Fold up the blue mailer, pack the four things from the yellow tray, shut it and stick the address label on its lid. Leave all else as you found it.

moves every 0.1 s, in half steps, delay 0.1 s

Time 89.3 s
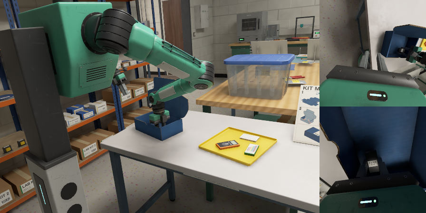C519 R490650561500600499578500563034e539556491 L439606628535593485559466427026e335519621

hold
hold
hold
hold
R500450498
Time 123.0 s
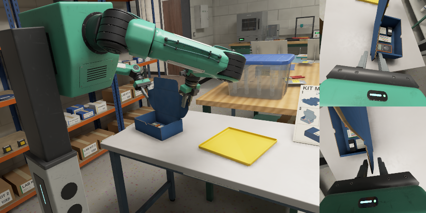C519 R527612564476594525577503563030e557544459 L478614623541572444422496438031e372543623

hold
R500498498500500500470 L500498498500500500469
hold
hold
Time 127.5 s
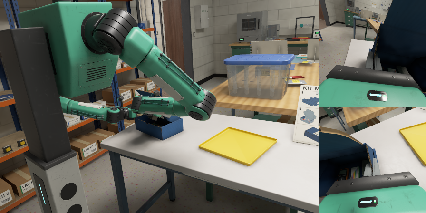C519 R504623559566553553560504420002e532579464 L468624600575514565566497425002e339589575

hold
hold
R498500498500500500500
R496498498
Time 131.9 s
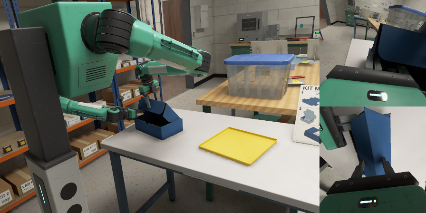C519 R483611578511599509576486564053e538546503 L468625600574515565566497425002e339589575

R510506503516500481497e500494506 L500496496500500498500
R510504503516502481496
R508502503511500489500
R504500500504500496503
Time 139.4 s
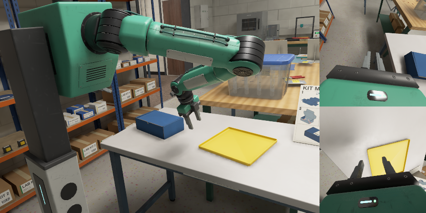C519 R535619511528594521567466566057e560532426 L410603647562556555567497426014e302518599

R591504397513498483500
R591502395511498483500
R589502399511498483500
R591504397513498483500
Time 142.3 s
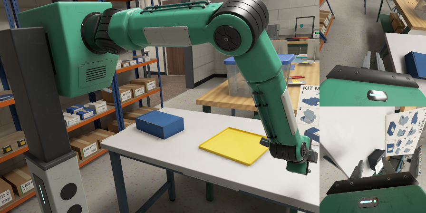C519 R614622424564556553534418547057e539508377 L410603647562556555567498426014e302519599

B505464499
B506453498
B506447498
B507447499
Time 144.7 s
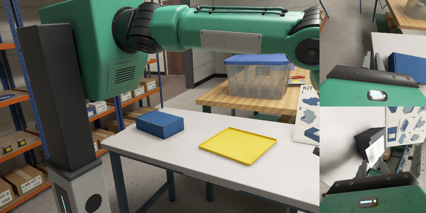C519 R653630416565556552534418546036e575518369 L440603627563556554567498426014e331518581

R509498513
hold
hold
R502498502500500500464
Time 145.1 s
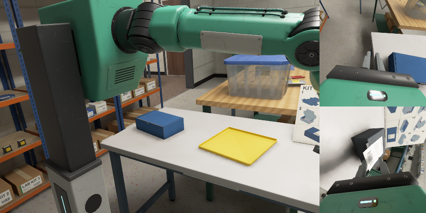C519 R654630417565556552534418546036e575518370 L440603627563556554567498426014e331519581

hold
hold
hold
R500502502
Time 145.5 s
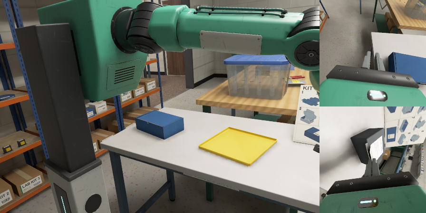C519 R654629418565556552534418546000e575518370 L439603627563556554567498426014e331519581

hold
hold
R496482500
R494458498
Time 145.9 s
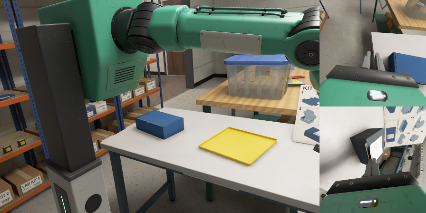C519 R654628418565556552534418546000e575517369 L440603627562556554567498426014e331519581

R489434491
R481426486
R466424497
R452434520
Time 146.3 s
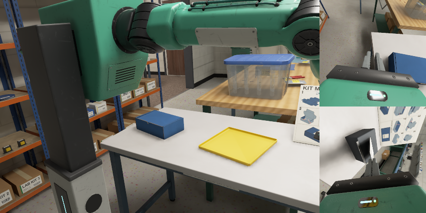C519 R652616416565556551534418546000e569511361 L440603627562556554567498426014e331518581

R438458547502502500500
R428482568
R421494580
R419498584500502498500
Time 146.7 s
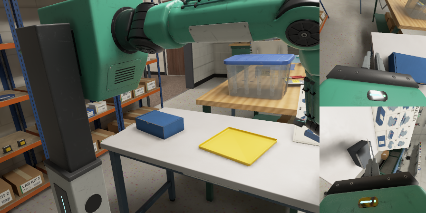C519 R639608427565556551535418545000e563505354 L440603627562556554567498426014e331519581

R419498582
R417498581500502500500
R419496580500502500500
R417498583500502500500
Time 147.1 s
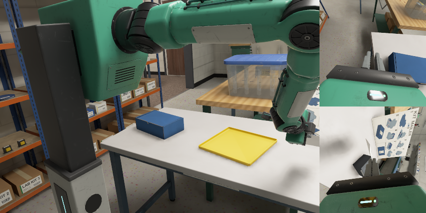C519 R619608447567556549536418545000e567508358 L440603627563556554567498426014e331519581

R419498582500504500500
R419498584e540536551
R419498582500502500500
R421496582502502500500
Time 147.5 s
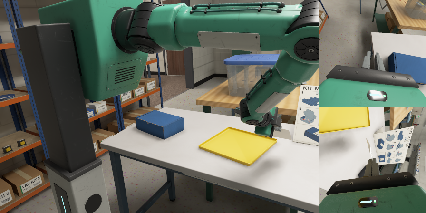C519 R602608465568556548537418544000e575516369 L440603627562556554567498426014e331519581

R417500579502502500500
R417498581500502498500e541556592
R417498581500504500500e538558601
R419498584500504500500e531562609
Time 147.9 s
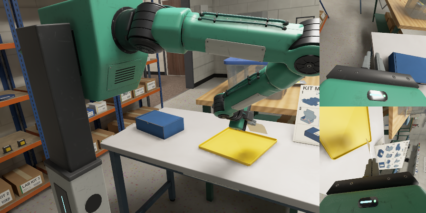C519 R586608480569556547537418543000e581524381 L439603627562556554567498426014e331519581

R419498582e519566612
R419498582500502500500e513564615
R417498581500502500500e502566621
R419498580500504498500e494564622
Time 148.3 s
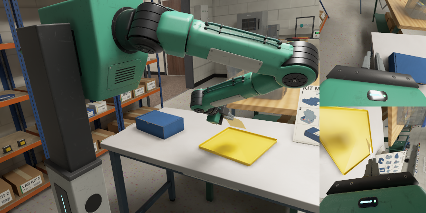C519 R568608498569556545539418543000e586537405 L439603627562556554567498426014e331518581

R419498580e482562621
R419498582502502500500e474556620
R419498582502502500500e464554617
R421498580500504500500e457550613
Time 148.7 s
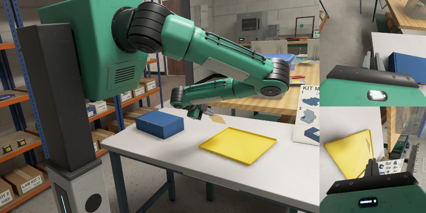C519 R551608516571556544539418541000e582551431 L439603628562556554567497426014e331518581

R419498580e449546610
R419498580500502500500e441542608
R419498580502502500500e435536601
R419498580502502500500e430530599
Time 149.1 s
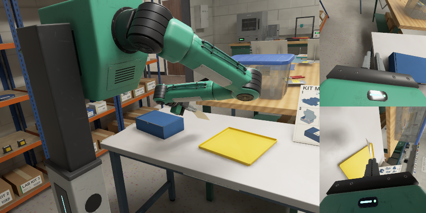C519 R534607533572556542540418541000e572561455 L439603628563556554567497426014e331518581

R419498580500502500500e426524592
R419498580500502500500e420520590
R419498580502502500500e417514585
R419498580502502500500e413510579
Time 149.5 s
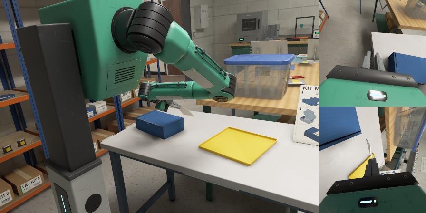C519 R516607551573556540541418540000e556567475 L439603628563556554567497426014e331518581

R419496580500502500500e410504575
R419496580500502500500e406500572
R419498580502502500500e404496566
R421498578502502502500e403492560
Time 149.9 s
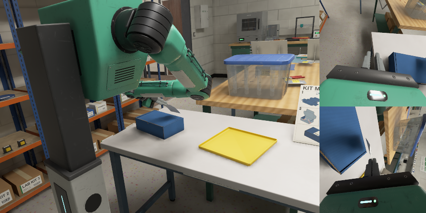C519 R498607569574556538542418539000e536568492 L439603628562556554567497426014e331518581

R448496552
R480496518
hold
hold
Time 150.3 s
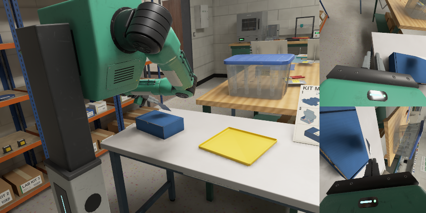C519 R489607578574556537543418538000e522567500 L439603628563556554567497426014e331518581

hold
hold
R500516496
R502534494
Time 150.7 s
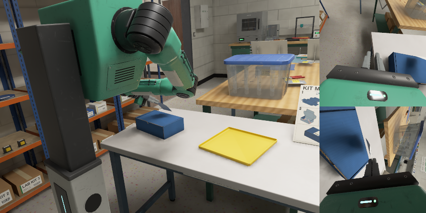C519 R489607578574556538543418538000e523567500 L439603628563556554567497426014e331518581

R505540492500500498500
R503540492500500500500
R495534488498500504500
R487528483496500506500
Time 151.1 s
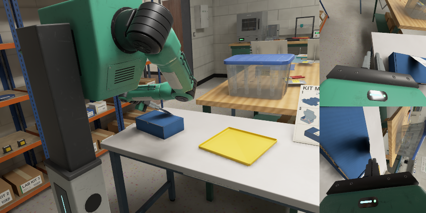C519 R490617577573557537543419539000e521571497 L439603628563556554567497426014e331518581

R483526483494500505500
R485528483493500507500
R487532485493500507500
R491532489495500508500
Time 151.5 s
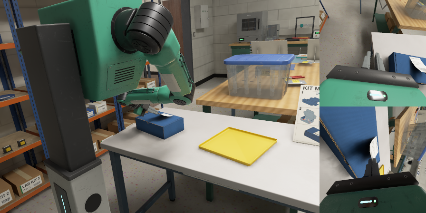C519 R487623574571561535547422542000e519573496 L439603628563556554567497426014e331518581

R495528494496500506500
R497522494
R498510494498500502500
R498502496
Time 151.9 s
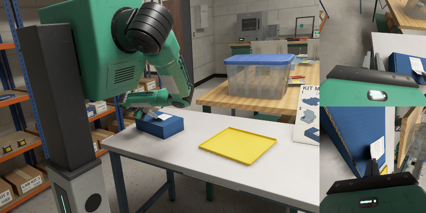C519 R486628573569564533549425544000e517575494 L439603628563556554567497426014e331518581

hold
R500502496500500502500
hold
R500502498498500502513
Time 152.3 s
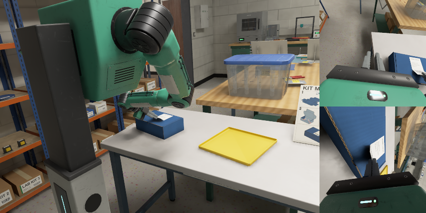C519 R485628573569564533549425544000e517575494 L439603628563556554567497426014e331519581

hold
R500498498
hold
hold
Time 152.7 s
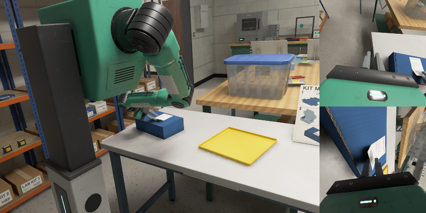C519 R485629573568565532550426545013e517575494 L439603628563556554567497426014e331519581

hold
hold
hold
R502496496e502494504
R502496494e502494504
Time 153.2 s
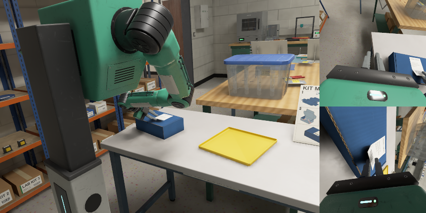C519 R486628573568565533550426545013e517575494 L439603628563556554567497426014e331518581

Re500496502
R500500496
hold
R496496496
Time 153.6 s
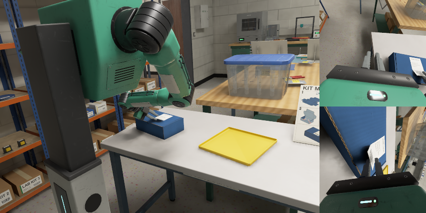C519 R486628573568565533550426545013e518575494 L439603627563556554567497426014e331518581

R485482485
R470468471
R465462465
R467464467
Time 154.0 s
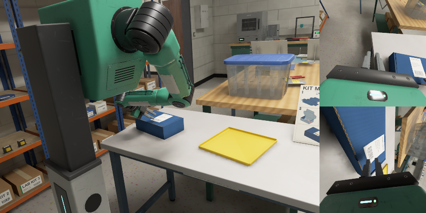C519 R480623568568565533550426545013e517575494 L439603628563556554567497426014e331518581

R480478478
hold
R500498496
R500498498
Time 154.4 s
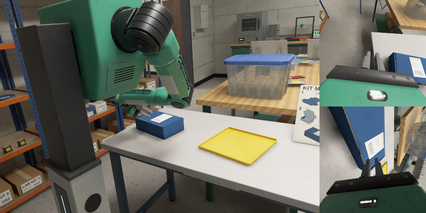C519 R478621566568565533550426545013e516575494 L439603628563556554567497426014e331518581

R504498500500500502487
R523496518490498521500
R545496536479496540500
R558496547474494550500
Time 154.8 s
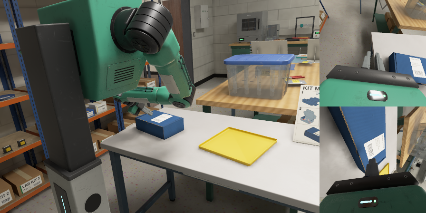C519 R482620570557577528559438551000e522574493 L439603627563556554567497426014e331518581

R556498547474494552500e546480500
R553506544474494552500
R549516542474494550500
R551526542474494550500
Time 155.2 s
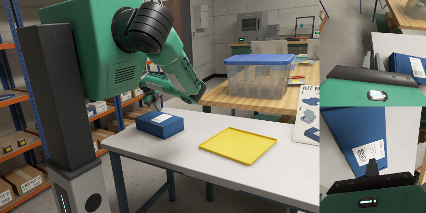C519 R494622580523597511573475563000e529571493 L439603628563556554567497426014e331518581

R547528538476496546500
R530534523486498529500
R510538505
R500534496
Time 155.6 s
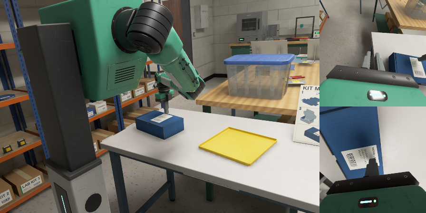C519 R500629586500600500575500566000e528568496 L439603628562556554567497426014e331518581

R498524496
R500514496502500500500
R500506496
R500486496
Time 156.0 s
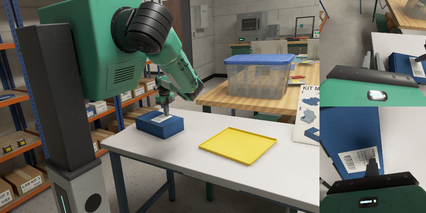C519 R500632586500600501575499566000e527569496 L439603627563556554567498426014e331518581

R495464492
R472464474
R452484454
R463512463
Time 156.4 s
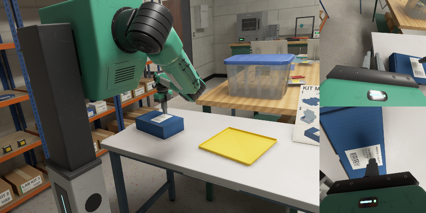C519 R497627583500600501575499566000e528570495 L439603628563556554567497426014e331518581

R487528485
R500534496
R500526498
R500512498
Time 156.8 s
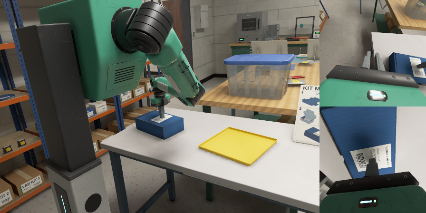C519 R493632580500600501575499566000e527573492 L439603628563556554567497426014e331518581

R500506496
R500486496
R495464492
R472464474e508500495
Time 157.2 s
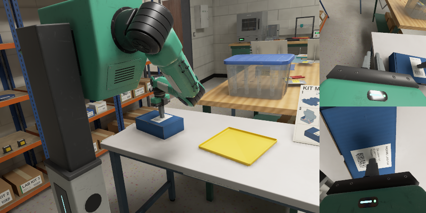C519 R493631580500600501575499566000e527573492 L439603628563556554567497426014e331519581

R454484454
R463510463
R483528485
R500532498
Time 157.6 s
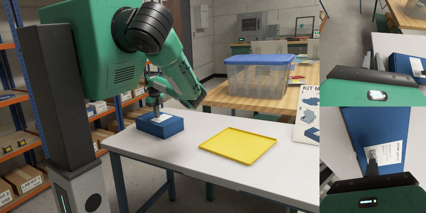C519 R486629573500600501575499566000e528576489 L439603627563556554567498426014e331518581

R502526500
R500514498
R500506496
R500486496
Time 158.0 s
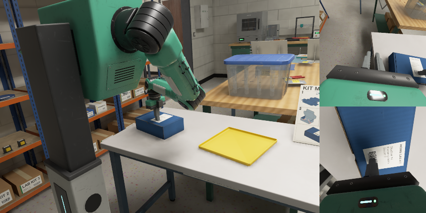C519 R486633574501600501575499566000e526576489 L439603627563556554567498426014e331518581

R500464496
R500464498
hold
hold
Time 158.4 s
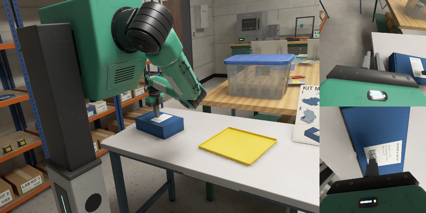C519 R486628574500600501575499566000e528576489 L439603628563556554567497426014e331518581

hold
R493456483500500500540 L500498498500500500540
R487418463500500500540 L500498498500500500540
R490414431500500500540 L500496496500500500533
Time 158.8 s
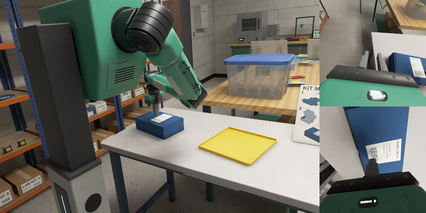C519 R485619571500600501575499566021e530575488 L439603628563556554567497426048e331518581

R496432403500500500539e545510460
R499442390e571490462
R499444386e592456474
R499446386498500502500e600432484
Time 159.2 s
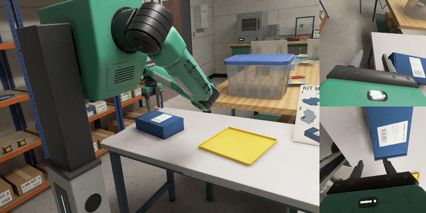C519 R485606549501600502575498566060e544573480 L439603627563556554567497426060e331518581

R499450394e591424491
R498468430496500502500e554446498
R498486470
hold
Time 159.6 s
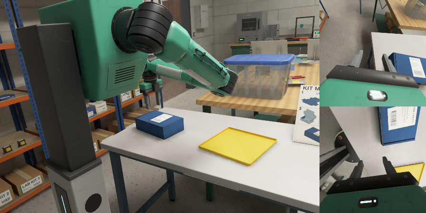C519 R484599535500600501575499566060e557563479 L440603627563556554567497426060e331518581

hold
hold
hold
L500496494
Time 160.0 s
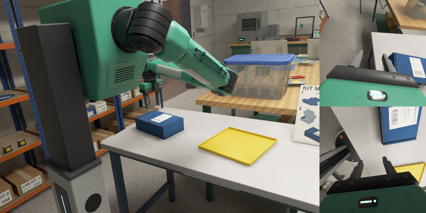C519 R484599535500600500575500566060e557562478 L439603628563556554567497426060e331518581

L503496492
hold
hold
hold
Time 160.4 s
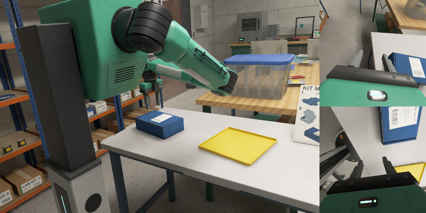C519 R484599535500600500575500566060e557562478 L440603627563556554567497426060e331518581

hold
hold
hold
hold
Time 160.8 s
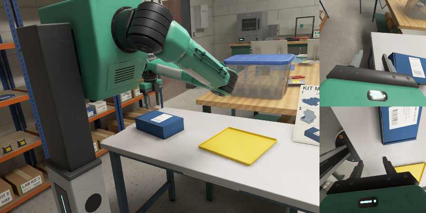C519 R484599535500600500575500566060e557562478 L440603627563556554567497426060e331518581

hold
hold
hold
hold
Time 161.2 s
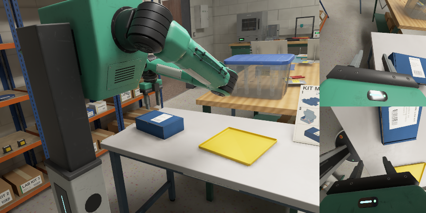C519 R484599535500600500575500566060e557562478 L440603627563556554567497426060e331518581

done
